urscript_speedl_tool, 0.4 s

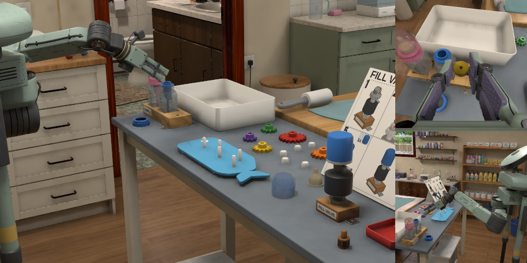R -139 462 2041, 65 59 49, 61 -1 -79, 26. Base. Camera 642, -1 31 95, 100 3 0

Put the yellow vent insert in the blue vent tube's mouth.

speedl(in_tool([0.003, -0.085, -0.006, 0.11, 0.01, -0.06]), a=5)
rq_move(210)
set_base([0.000, 0.000, 0.000])
